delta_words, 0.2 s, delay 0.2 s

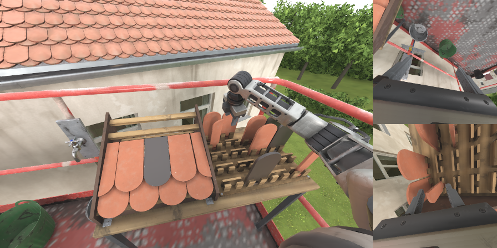R 212 338 490, 15 93 33, 25 29 -92, 52. L -512 190 69, -33 93 18, -74 -13 -66, 110. Base. Head -21 37. Camera 592, 0 61 80, 100 0 0

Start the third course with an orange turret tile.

R right 96 up 2 away 43 tipnear 7 cw 4 tipright 7 L right 0
